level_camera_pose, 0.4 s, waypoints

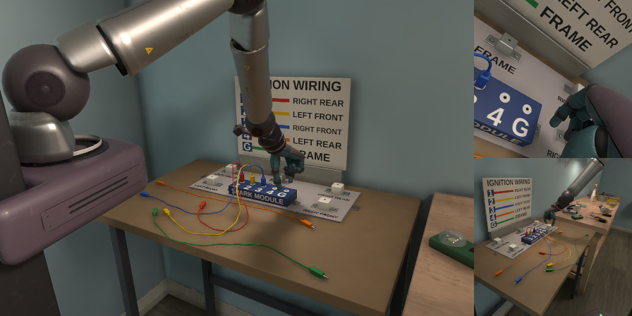R 119 411 947, 4 100 -3, 66 -1 75, 26, tips 15 18 124, 15 75 125, 6 44 74, -10 40 66, -22 39 60. Base. Camera 503, -2 33 94, 100 5 0
R530603487504600497566499575026t500500500i500500500m500500500r500500500l500500500 B500500500

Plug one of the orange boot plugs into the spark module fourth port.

R533607477526593472573500568027i500501500
